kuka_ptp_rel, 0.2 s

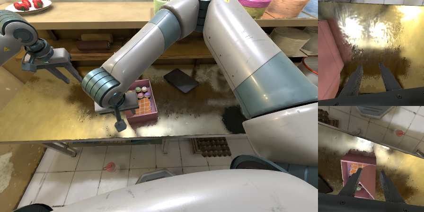R joints 105 1 -102 127 79 -83 127, 425 73 223, 34 0 -94, -1 100 0, 53. L joints 78 51 -64 108 -105 99 -128, 641 312 267, 26 0 -97, -1 100 0, 48. Torso joints 767. Base. Head -12 54. Camera 127 -12 662, 57 -12 -81, -20 -98 0

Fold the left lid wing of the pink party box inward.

R: PTP_REL {A1 -0.30, A2 0.44, A3 -0.37, A4 -1.26, A5 -0.35, A6 0.39, A7 -1.59}
L: PTP_REL {A1 0.00, A2 0.04, A3 0.02, A4 0.06, A5 0.01, A6 0.00, A7 0.02}
